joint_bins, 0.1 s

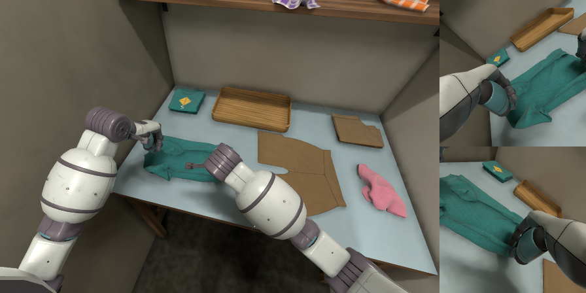R joints 31 18 -50 115 -1 -95 56, 535 36 855, -5 1 -100, 100 -7 -5, 0, tips 22 50 150, 30 69 152, 6 71 153. L joints 17 30 -4 120 30 -86 8, 580 291 925, -5 1 -100, -98 18 5, 0, tips 21 -53 151, 30 -67 153, 6 -66 153. Torso joints 554. Base. Camera 124 6 1528, 63 5 -78, 8 -100 0

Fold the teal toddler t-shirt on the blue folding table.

128 125 130 125 125 123 133 0 128 128 128 128 128 128 128 128 128 133 124 126 122 124 124 130 1 127 137 131 128 122 131 128 127 130 128 128 128 128
